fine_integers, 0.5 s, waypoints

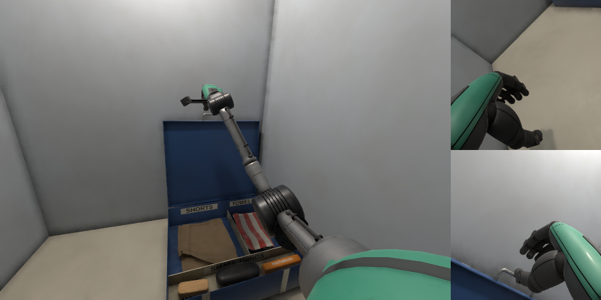R 697 -489 640, 78 -39 -50, 44 -23 87, 24, tips 15 27 124, 21 66 125, 4 66 125, -13 67 122, -28 69 109. L 492 228 135, 11 -7 -99, -82 56 -13, 62, tips 15 -8 124, 21 -85 126, 4 -86 125, -13 -86 122, -28 -88 109. Base. Head -42 14. Camera 97 -63 658, 71 -65 -28, -67 -74 4
69737,-48938,64027,18484,11254,6652,2433,1502,2686,12388,2072,6597,12509,401,6640,12541,-1266,6700,12174,-2769,6930,10924,49235,22750,13510,-14284,27158,-1754,6245,1512,-807,12432,2095,-8545,12552,405,-8559,12487,-1264,-8589,12177,-2774,-8782,10945,0,0,0,-7336,2457

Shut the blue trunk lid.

69788,-48853,64031,18479,11258,6646,2462,1512,2693,12390,2075,6591,12511,399,6588,12445,-1268,6694,12177,-2770,6913,10922,49260,22828,13457,-14294,27179,-1664,6256,1503,-738,12407,2136,-8592,12536,447,-8551,12462,-1239,-8521,12172,-2736,-8794,10906,985,-437,142,-7334,2455
